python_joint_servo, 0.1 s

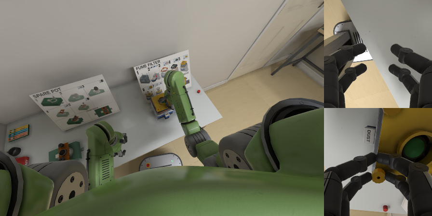R joints -11 -8 35 88 115 154 101, 450 -127 162, 0 0 -100, 91 42 0, 0, tips 18 -9 143, 18 4 142, -18 18 146, -18 -17 146. L joints -3 -64 54 118 127 138 -60, 237 188 180, 0 0 -100, 98 -18 0, 37, tips 19 26 146, 18 -26 147, -18 -26 147, -18 26 147. Torso joints 811. Base. Camera 93 -10 857, 44 -7 -89, -17 -99 0
right.servo_j([-0.187, -0.141, 0.609, 1.543, 2.001, 2.692, 1.754])
right.gripper.move(0.000)
right.move_thumb(0.018, -0.009, 0.143)
right.move_index(0.018, 0.004, 0.142)
right.move_middle(-0.018, 0.018, 0.146)
right.move_ring(-0.018, -0.017, 0.146)
left.servo_j([-0.061, -1.122, 0.950, 2.055, 2.219, 2.416, -1.045])
left.gripper.move(0.037)
left.move_thumb(0.019, 0.026, 0.146)
left.move_index(0.018, -0.026, 0.147)
left.move_middle(-0.018, -0.026, 0.147)
left.move_ring(-0.018, 0.026, 0.147)
torso.move(0.811)
base.move(0.000, 0.000, 0.000)

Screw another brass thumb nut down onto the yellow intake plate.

right.servo_j([-0.186, -0.143, 0.611, 1.544, 2.000, 2.694, 1.751])
right.move_thumb(0.018, -0.011, 0.144)
right.move_index(0.018, 0.006, 0.143)
right.move_middle(-0.018, 0.006, 0.143)
right.move_ring(-0.018, -0.007, 0.143)
left.move_thumb(0.019, 0.027, 0.146)
left.move_index(0.018, -0.027, 0.147)
left.move_middle(-0.018, -0.026, 0.146)
left.move_ring(-0.018, 0.026, 0.146)
